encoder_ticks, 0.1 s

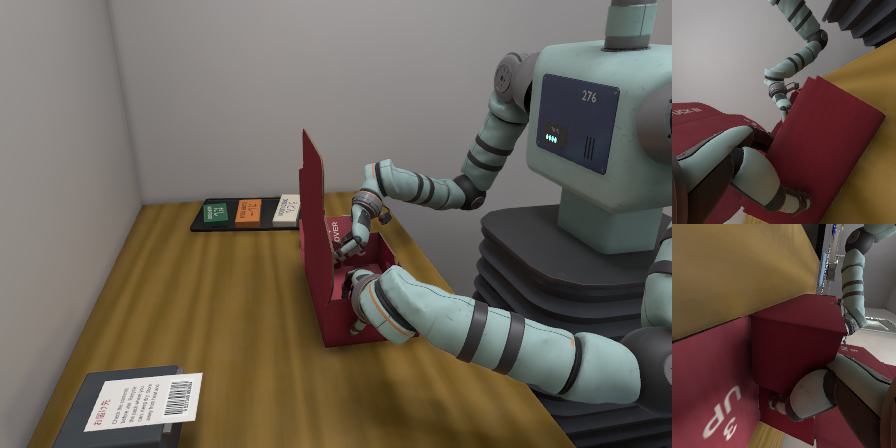R joints 8 20 -14 116 61 -68 -65, 462 -136 29, 74 -1 -67, 1 100 -1, 0, tips 13 32 104, 17 41 105, 2 41 104. L joints 30 31 -23 90 113 -76 -55, 472 82 50, 22 -43 -88, 11 90 -42, 50, tips 13 -8 105, 18 -70 105, 4 -70 105. Torso joints 289. Base. Camera 620 701 481, -18 -90 -40, -98 19 0
2140,2281,1891,3362,2741,1275,1307,0,13,32,104,17,41,105,2,41,104,2395,2399,1786,3077,3332,1184,1419,50,13,-8,105,18,-70,105,4,-70,105,289,0,0,2048

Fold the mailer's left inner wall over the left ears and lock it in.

2134,2278,1890,3361,2735,1293,1289,0,18,68,82,14,16,90,5,31,98,2392,2402,1781,3091,3307,1192,1429,28,14,-28,102,18,-56,104,4,-63,104,289,0,0,2048
